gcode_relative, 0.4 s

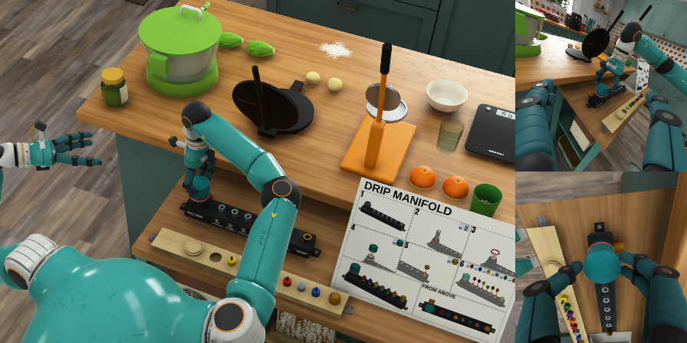R 534 73 918, 1 0 -100, 100 -4 1, 53, tips 0 -36 146, 12 34 146, -12 35 147. L 406 301 1054, 65 -75 -14, -68 -65 33, 126, tips 0 75 145, 12 -74 147, -12 -74 147. Base. Camera -696 -577 2365, 66 26 -71, 40 -92 3

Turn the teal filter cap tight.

T1 G91 G1 X0.0 Y-0.4 Z0.1 A0.0 B-0.1 C18.5 S32.3
T1 M100 (thumb) 0.0 4.5 -0.9
T1 M100 (index) 0.0 -3.4 0.1
T1 M100 (middle) 0.0 -1.8 0.0
